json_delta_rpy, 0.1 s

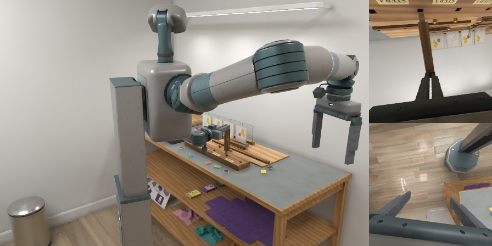R 444 -500 399, 0 0 -100, 0 100 0, 128. L 494 346 218, 87 50 0, -50 87 0, 7. Base. Camera -255 -1205 774, 29 91 -30, 95 -31 -2

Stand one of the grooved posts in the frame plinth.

{"left": {"position": {"x": 0.2, "y": -0.1, "z": -2.8}, "grip": 0.00}}
